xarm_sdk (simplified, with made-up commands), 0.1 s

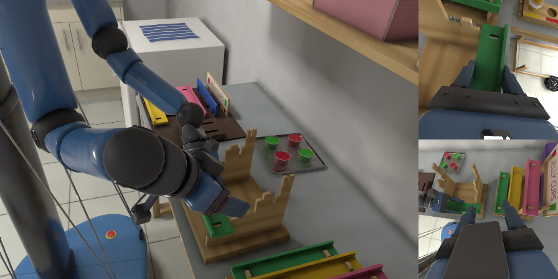R 423 -468 319, 66 29 -70, 41 -91 0, 64. L 431 -272 99, 12 -67 -73, -98 -17 0, 59. Base. Camera 300 -854 738, 17 78 -60, 98 -18 5
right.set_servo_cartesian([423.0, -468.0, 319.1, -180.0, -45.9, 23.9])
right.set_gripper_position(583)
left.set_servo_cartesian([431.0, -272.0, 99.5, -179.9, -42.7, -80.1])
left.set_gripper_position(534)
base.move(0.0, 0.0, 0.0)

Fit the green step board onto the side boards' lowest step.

right.set_servo_cartesian([422.8, -467.8, 319.3, -180.0, -45.9, 24.0])
left.set_servo_cartesian([429.8, -272.8, 98.1, -179.9, -42.7, -79.6])
left.set_gripper_position(443)
